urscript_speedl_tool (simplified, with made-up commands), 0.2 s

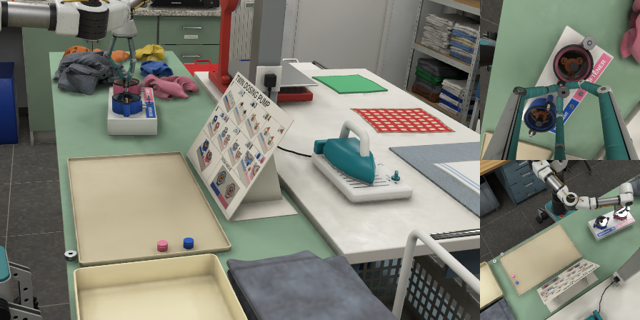R -361 610 2049, 0 100 0, 98 0 17, 18, tips 0 -8 199, 17 9 199, -16 9 200. Base. Camera 752, 3 40 92, 100 -7 0

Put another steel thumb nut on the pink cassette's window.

speedl(in_tool([-0.001, -0.015, 0.001, 0.00, 0.00, 0.00]), a=5)
rq_move(250)
set_thumb([0.000, 0.000, 0.000])
set_index([0.000, 0.000, 0.000])
set_middle([0.000, 0.000, 0.000])
set_base([0.000, 0.000, 0.00])
